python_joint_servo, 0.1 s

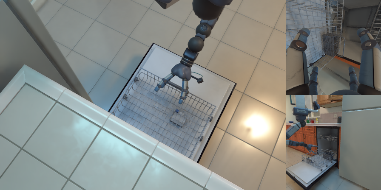R joints -22 -61 138 0 -21 45, 166 69 479, 77 32 -56, 63 -50 59, 150, tips 0 -86 147, 86 0 146, 0 86 146, -86 0 147. Torso joints 61. Base. Camera 518 324 1562, -21 -28 -94, -79 61 -1
arm.servo_j([-0.389, -1.063, 2.404, -0.003, -0.361, 0.784])
arm.gripper.move(0.150)
arm.move_thumb(0.000, -0.086, 0.147)
arm.move_index(0.086, 0.000, 0.146)
arm.move_middle(0.000, 0.086, 0.146)
arm.move_ring(-0.086, 0.000, 0.147)
torso.move(0.061)
base.move(0.000, 0.000, 0.000)

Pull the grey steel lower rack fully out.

finish()
